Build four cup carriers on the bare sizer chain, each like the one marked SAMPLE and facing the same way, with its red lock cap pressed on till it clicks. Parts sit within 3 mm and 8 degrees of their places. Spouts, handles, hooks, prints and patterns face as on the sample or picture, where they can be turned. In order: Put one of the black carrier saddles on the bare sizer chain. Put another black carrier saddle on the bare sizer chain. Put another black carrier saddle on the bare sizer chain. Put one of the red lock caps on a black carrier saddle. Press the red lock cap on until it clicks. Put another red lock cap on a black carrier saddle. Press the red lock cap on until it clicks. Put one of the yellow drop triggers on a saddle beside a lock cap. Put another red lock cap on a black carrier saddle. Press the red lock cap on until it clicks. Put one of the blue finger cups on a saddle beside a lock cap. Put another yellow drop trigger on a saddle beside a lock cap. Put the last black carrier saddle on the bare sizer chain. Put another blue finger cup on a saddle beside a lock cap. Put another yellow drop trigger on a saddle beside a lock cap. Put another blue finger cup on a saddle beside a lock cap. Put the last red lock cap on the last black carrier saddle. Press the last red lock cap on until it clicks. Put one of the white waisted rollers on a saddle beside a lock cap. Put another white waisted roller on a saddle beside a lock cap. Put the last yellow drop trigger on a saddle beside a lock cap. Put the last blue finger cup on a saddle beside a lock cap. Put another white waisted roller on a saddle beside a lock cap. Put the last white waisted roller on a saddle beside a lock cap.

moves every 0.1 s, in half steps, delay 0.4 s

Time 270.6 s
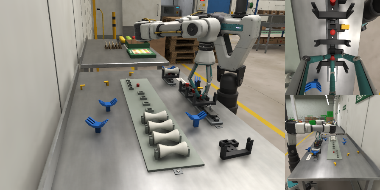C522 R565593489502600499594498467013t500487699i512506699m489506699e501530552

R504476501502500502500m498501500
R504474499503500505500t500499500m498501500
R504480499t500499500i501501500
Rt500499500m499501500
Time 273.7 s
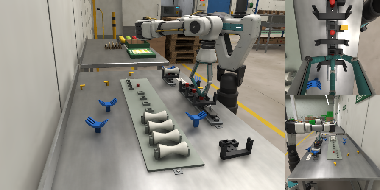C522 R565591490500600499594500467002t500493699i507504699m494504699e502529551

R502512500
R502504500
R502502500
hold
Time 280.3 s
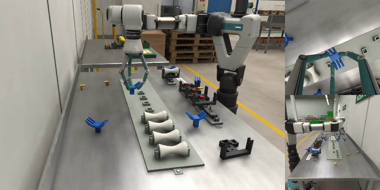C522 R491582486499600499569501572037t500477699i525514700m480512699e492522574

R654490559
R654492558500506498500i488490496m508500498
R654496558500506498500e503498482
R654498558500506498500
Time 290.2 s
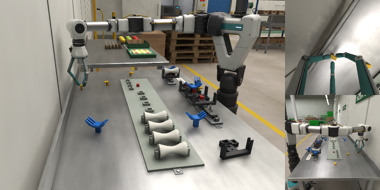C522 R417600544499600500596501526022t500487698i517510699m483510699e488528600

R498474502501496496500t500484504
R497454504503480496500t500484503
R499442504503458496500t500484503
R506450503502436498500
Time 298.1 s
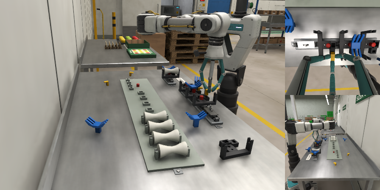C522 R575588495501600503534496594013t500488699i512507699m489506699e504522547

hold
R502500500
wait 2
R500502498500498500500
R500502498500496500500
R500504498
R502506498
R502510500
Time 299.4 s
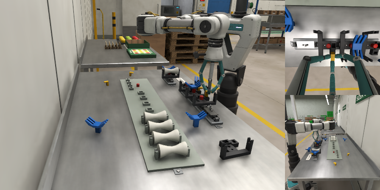C522 R574590495502600503533496594013t500488699i512507699m489506699e504523547

R504512501
R504508501
hold
hold
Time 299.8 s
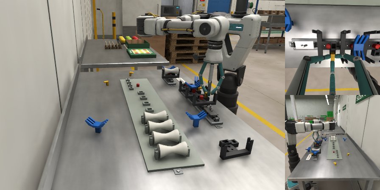C522 R574592495502600503533497594013t500488699i512507699m489506699e504524548

hold
Rt500504499i495496498m504498499
Rt500500501i500500501m500500501
Rt500499500i501500500m499500500
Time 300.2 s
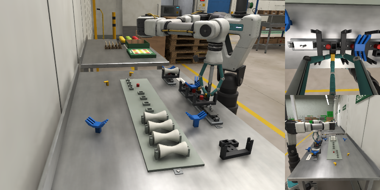C522 R575594495501600503533497594013t500488699i512507699m489507699e504524547

R502496500t500499500i501501500m499501500
R502482500t500498499i502501499m498501499
R502462500t500497500i503501500m498501500
R504430501t500490500i507504500m493504500
R504410501498500502500t500486500i511506500m488507500
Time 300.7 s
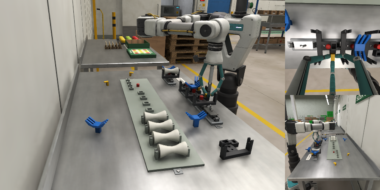C522 R575594495501600503533497594016t500487700i513508700m488507699e504524547

R504410501496500501500t500486500i511506500m488507500
R504426503496500501500t500492500
R504454503496500501500
hold
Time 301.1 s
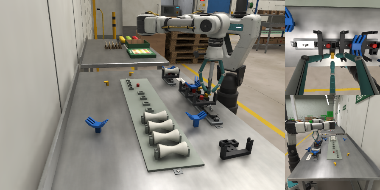C522 R574587495501600503533497594028t500479700i518511700m483510699e504522547

R502490500
hold
hold
hold
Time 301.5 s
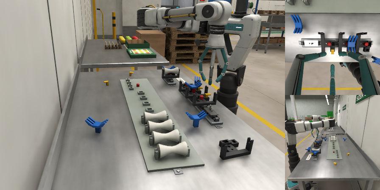C522 R574577495500600500533500594050t500469700i527516699m473516699e504515548

hold
B500506498
B500516494
R507498497 B501529489
B501540485
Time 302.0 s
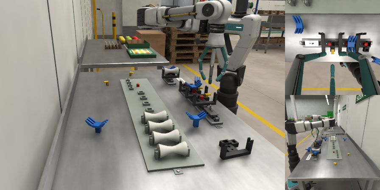C522 R574576495500600500533500594050t500469700i527516699m473516699e504515548

B502550482
B502557479
B502562477
B502565476
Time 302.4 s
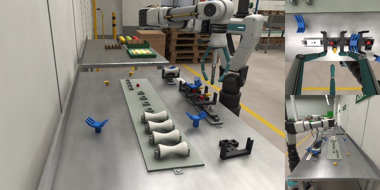C522 R577576491501600500535500594050t500469700i527516699m473516699e508515545

B503566475
B503565475
B502563477
B502558479
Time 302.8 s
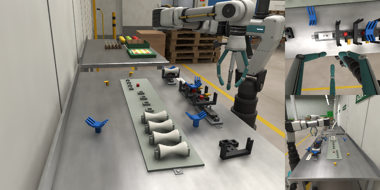C522 R590576475500600500541500591050t500469700i527516699m473516699e524514533

B502551481
B502542484
B501532488
B500521492
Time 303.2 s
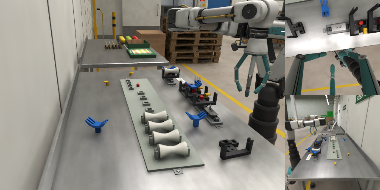C522 R602576457500600500547500588050t500469700i527516699m473516699e539515522

hold
hold
hold
hold
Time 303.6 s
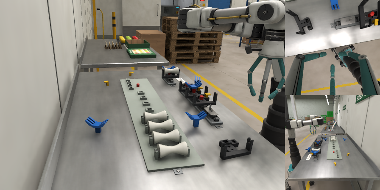C522 R608576445500600500551500586050t500469700i527516699m473516699e549515513

hold
hold
hold
hold
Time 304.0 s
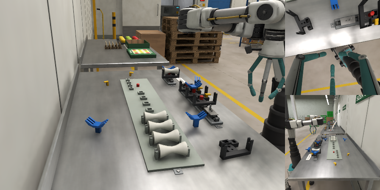C522 R608576447500600500551500586050t500469700i527516699m473516699e549515513

hold
hold
R489500484500494500500
R472502465500486500500
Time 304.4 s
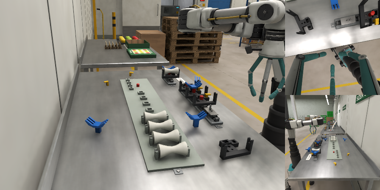C522 R608576446500600500551500586050t500469700i527516699m473516699e550515512

R448506436500470500500
R428510412500454500500
R412516397500438502500
R406522390498428502500
R402528387498422502500
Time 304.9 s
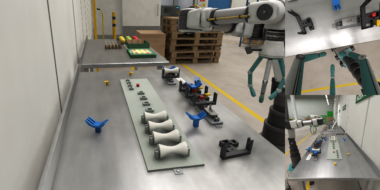C522 R607576444500600500549500587050t500469700i527516699m473516699e550515511

R402534387498422502500
R404540390498426502500
R411544395498436502500
R426540414498450502500
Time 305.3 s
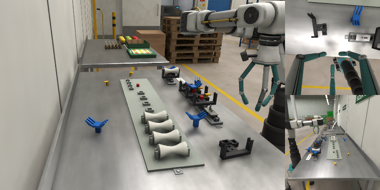C522 R594578430501600501523499597050t500469700i527516699m473516699e552517507

R444534435497466504500
R468522460
hold
R495502491498496502500
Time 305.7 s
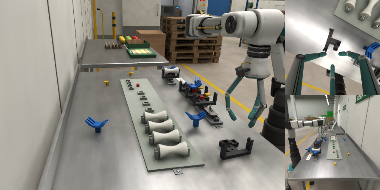C522 R579584412501600501483500599050t500469700i527516699m473516699e556520498

hold
R502498500
hold
R504502499
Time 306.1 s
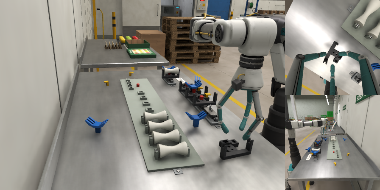C522 R572589404500600500469500595050t500469700i527516699m473516699e560522492

R505514497
R505532495
R505548495500502500500
R503560496
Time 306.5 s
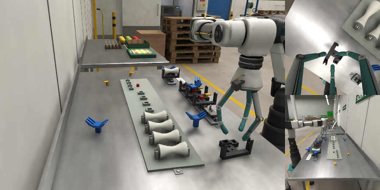C522 R571589404500600499468501595050t500469700i527516699m473516699e560522493

R503562496
R502562498
R502550498
R504538501
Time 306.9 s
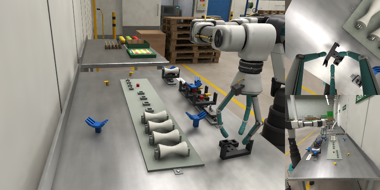C522 R572593403500600499468500595050t500469700i527516699m473516699e560524492

R504524501
hold
hold
hold
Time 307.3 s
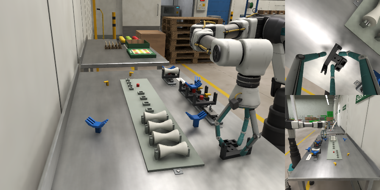C522 R571603403500600499469501595050t500469700i527516699m473516699e560529492

R502498500
hold
Rt500503500i498499500m502499500
Rt500509500i493496500m506496500
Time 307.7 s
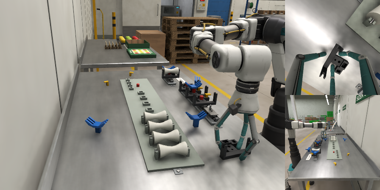C522 R572606403500600499469501595050t500469700i527516699m473516699e560530492

Rt500512500i490494500m510494500
Rt500512500i490494500m510494500
Rt500505500i499500500m499500500
Rt500502499i495498498m504498499
Rt500506497i489494496m510495496
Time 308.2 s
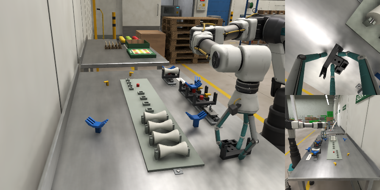C522 R572606403500600499469501595040t500475700i523513699m477514699e560530492

Rt500508496i486491495m515492495
R502494500t500508497i487492496
R503476505i487493496m513494496
R502454514i486494496
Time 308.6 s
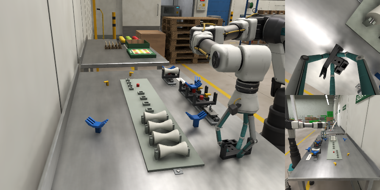C522 R572606403500600499469501595032t500480700i520512700m478512700e560530492

R502436545500502500500
R502426580500504500500
R501424612502506500500
R499424632502508500500
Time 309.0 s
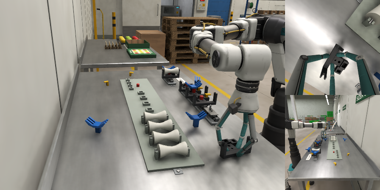C522 R572604403500600499469501595030t500481698i520511699m480511699e560530492

R499432644502510498500
R500444652502512498500
R499460656502512498500i486495496m514495497
R501474657502512498500
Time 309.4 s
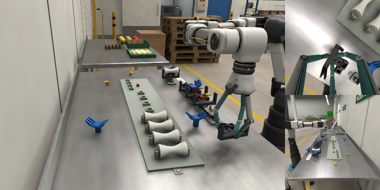C522 R571594415500600499471501596030t500481698i520511699m480511699e555525501

R502490651502510498500
R503502635502508498500
R503520598t500506499i486494496m515494495
R503532562
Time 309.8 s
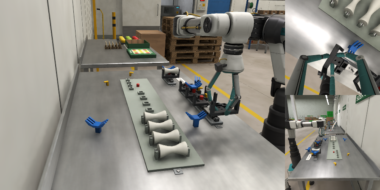C522 R571585439500600499477501597030t500482698i520511699m480511699e546521522

R503528529502502500500
Ri486495496m514495496
R504506503502500500500
hold
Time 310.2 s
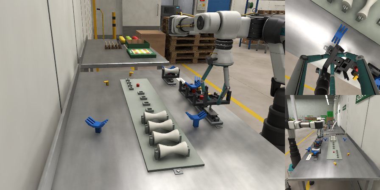C522 R570586459500600499481501598030t500482698i520512699m480511699e543522542

R502500500502500500500
hold
hold
R502498498
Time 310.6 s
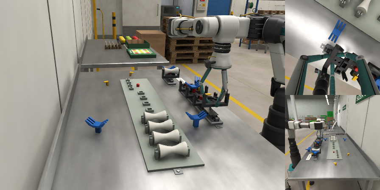C522 R570590461500600500482500598030t500482699i520512699m480511699e543524545

R501502496m515496496
R501504496
R502506498
R504508499
R504510499
R502514498
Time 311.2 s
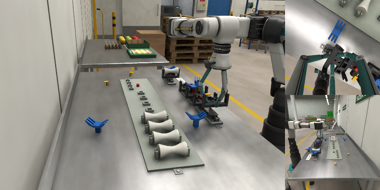C522 R570590461500600500482500598030t500482699i520512699m480512699e543524545

R502520498
R502522498502500500500
R502522498t500505499i485496496m515495495
R502520498504500501500
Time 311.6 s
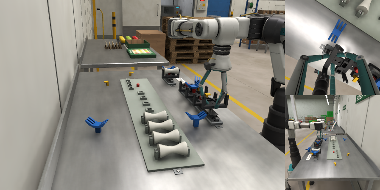C522 R570591461500600500482500598030t500482699i520512699m480512699e543525544

R502518498
hold
hold
hold
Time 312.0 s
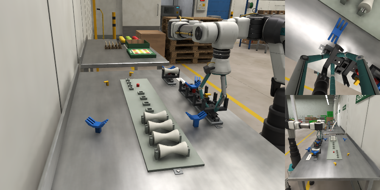C522 R570595461500600501482499598030t500482699i520512699m480512699e543527544

hold
Rt500503499i489497497m511496497
R502498500500498500500t500501500i496499499m504499499
Rt500499500i501500500m499500500
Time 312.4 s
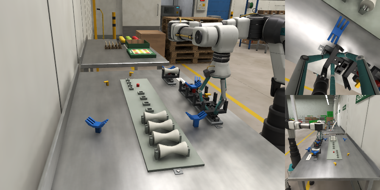C522 R570597461500600502482498598030t500482699i520512699m480512699e543528543

R502494498500500500500t500499500i501501500m499501500
R504478499t500498500i501501500m499501500
R502456498t500498500i502501500m499501500
R500428498500498500500t500493500i504503500m496503500e500460500
R495408495500492500500t500487500i509505500m491505500
R480416484500472500500t500488500
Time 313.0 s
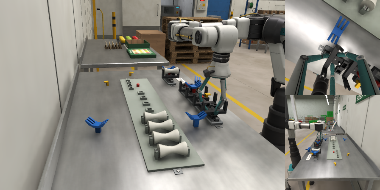C522 R570597461500600502481498598034t500480699i521513700m478513699e543528543

R466436474500448500500t500492500i505502500m496502500
R453462465498426500500
R448478460498412500500
R448490460498404500500
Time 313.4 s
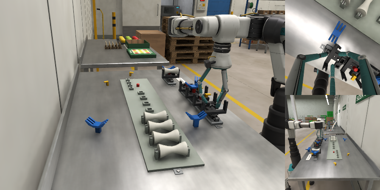C522 R569587460500600502479498598051t500470699i528517700m472517700e543523543

R448500460498402500500
R446516460498406500500
R448532462496414499500
R459544468498434502500
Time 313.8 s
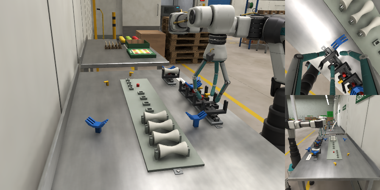C522 R562581455500600501444499583058t500465699i531518700m469518700e543520540

R471548479498456502500
R484534487
R495518493
hold
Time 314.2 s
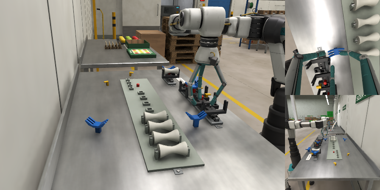C522 R554584449501600500412501547058t500465699i531518700m469518700e543521536

hold
hold
hold
R502510500
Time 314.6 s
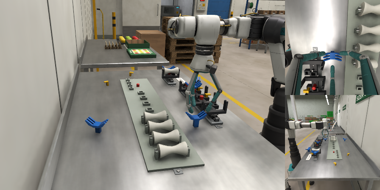C522 R551589447500600500406500534058t500465699i531518700m469518700e544524535

R502524500
R502538500
R502542500
R504538499
R504530499
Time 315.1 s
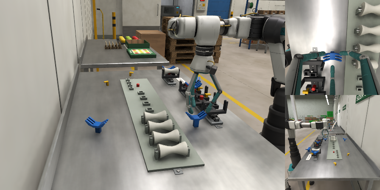C522 R550590447500600500406500534058t500465699i531518700m469518700e544524535

R504520501
hold
hold
R502498498
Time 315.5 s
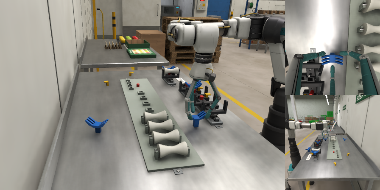C522 R550596447500600500406500534058t500465699i531518700m469518700e544527535

hold
hold
hold
hold
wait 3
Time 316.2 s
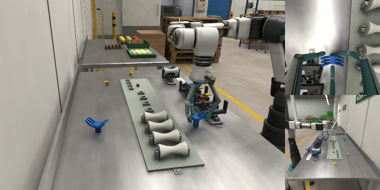C522 R551598447500600500406500534058t500465699i531518700m469518700e544529535

Rt500505500i495497500m505497500
Rt500511500i490494500m510494500
Rt500511500i489494500m510494500
Rt500511500i490494500m510494500
Rt500501499i497499498m505497498
Rt500503498i493497497m512493496
R502486498t500504498i492499497m513491495
R502466498t500508499i490499498m514491496
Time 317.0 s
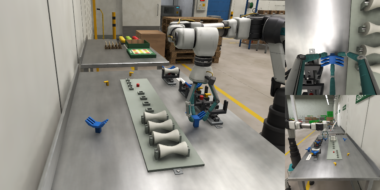C522 R551598447500600500406500534042t500474699i523513700m475514700e544529535

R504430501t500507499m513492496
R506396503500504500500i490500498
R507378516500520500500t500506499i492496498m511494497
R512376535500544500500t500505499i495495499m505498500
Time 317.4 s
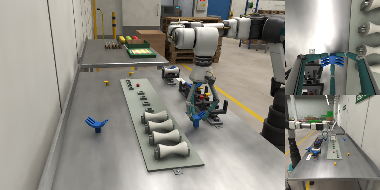C522 R551598447500600500406500534038t500475699i521510699m476514700e544529535

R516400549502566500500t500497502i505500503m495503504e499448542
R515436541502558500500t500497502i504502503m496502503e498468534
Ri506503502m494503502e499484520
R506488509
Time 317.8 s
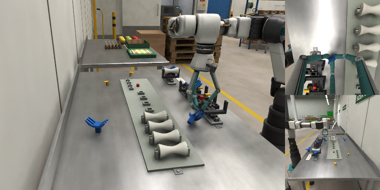C522 R551585447500600499407500536017t500482698i511509697m489506696e543523536

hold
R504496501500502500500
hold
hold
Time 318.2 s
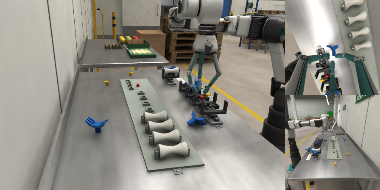C522 R553573454500600500421500561022t500481699i514508699m486508699e543516540

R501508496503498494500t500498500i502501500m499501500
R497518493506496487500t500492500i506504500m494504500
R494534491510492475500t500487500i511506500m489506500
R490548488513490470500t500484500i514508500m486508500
